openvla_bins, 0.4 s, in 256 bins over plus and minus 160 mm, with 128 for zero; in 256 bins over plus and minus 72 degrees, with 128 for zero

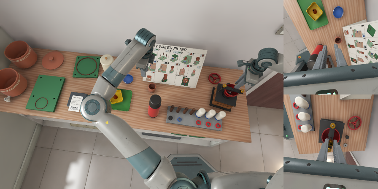R 548 -56 1007, 0 40 92, 33 -87 38, 16. L 15 -121 955, 0 40 92, 33 -87 38, 25. Base. Camera 1827, 0 -40 -92

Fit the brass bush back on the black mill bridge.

128 136 147 128 128 128 1 128 128 128 128 128 128 49 128 128 128
